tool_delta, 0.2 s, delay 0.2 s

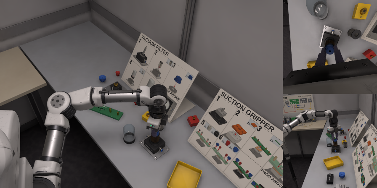R 71 891 650, 0 100 0, 36 0 93, 26. Camera 1010, 1 71 70, 100 -1 0

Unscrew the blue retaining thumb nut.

R498500500501500396475
